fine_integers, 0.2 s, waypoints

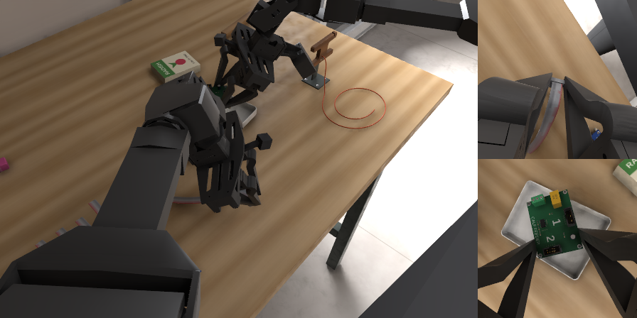R 578 -40 63, 25 44 -86, 86 -51 -2, 54. L 384 57 51, -30 -33 -90, -75 66 1, 16. Camera 136 309 530, 49 -44 -75, -64 -77 3
57842,-4011,6309,-24353,-13775,-6437,5391,38357,5743,5064,11212,-24663,2492,1614

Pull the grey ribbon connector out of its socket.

57753,-4157,3292,-24344,-13820,-6321,4419,37822,4685,3181,11163,-24648,2494,694
